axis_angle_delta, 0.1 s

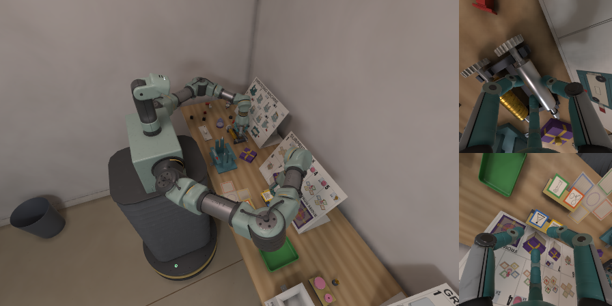R 463 -338 220, 0 0 -100, 0 100 0, 44, tips 0 -30 146, 26 15 147, -26 15 147. L 566 262 33, 1 0 -100, 100 -1 1, 34, tips 0 21 150, 22 -16 148, -22 -16 148. Base. Camera 40 -667 1008, 29 60 -75, 92 -39 4

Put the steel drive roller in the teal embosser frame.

right position: 0.0 0.0 0.0; gripper: 4.4; thumb: 0.0 0.1 0.0; index: 0.0 0.0 0.0; middle: 0.0 0.0 0.0
left position: -0.1 0.0 0.5; rotation: -0.09 0.97 0.22 0.2; gripper: 1.9; thumb: 0.0 -3.1 -1.8; index: -1.0 2.1 -0.8; middle: 0.8 2.1 -0.8
base: 0.0 0.0 0.0
